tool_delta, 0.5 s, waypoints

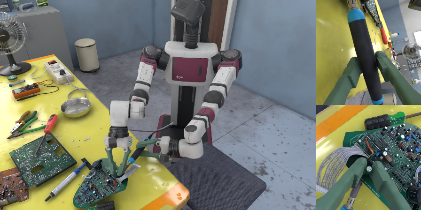R -143 629 505, -5 84 -54, -95 13 28, 8. L -70 655 631, -96 21 17, -19 -97 13, 23. Camera 703, 0 57 82, 100 1 0

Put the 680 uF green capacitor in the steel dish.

R514499482500500500496 L500501500500500501477
